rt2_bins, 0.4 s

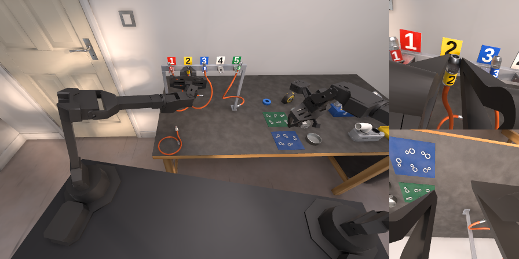R 370 -302 1036, 26 12 -96, -55 83 -4, 40. L 532 151 1137, 98 18 5, 18 -98 -7, 13. Camera -130 13 1504, 65 11 -75, 16 -99 0

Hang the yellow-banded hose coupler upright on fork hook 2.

0 128 128 128 128 128 128 103 128 127 130 128 126 128 221
